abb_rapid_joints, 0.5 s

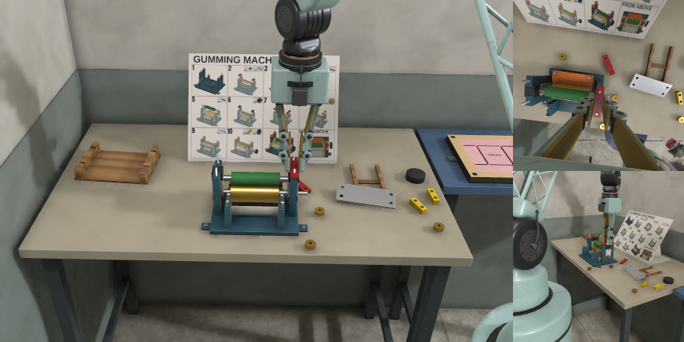R joints 56 29 117 0 34 34, 396 -547 968, 0 0 -100, -100 0 0, 19. Torso joints 98. Base. Camera 468 509 1627, 1 -84 -55, -100 -2 1
MoveAbsJ [56.3,29.3,116.5,0.2,34.3,33.5], vmax, fine, tool0;
g_MoveTo 18.7;
Set_torso [97.6];
Set_base [0.0,0.0,0.0];

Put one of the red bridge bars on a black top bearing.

MoveAbsJ [56.3,29.7,116.7,0.2,33.7,33.5], vmax, fine, tool0;
g_MoveTo 29.0;
Set_base [0.2,0.0,0.0];
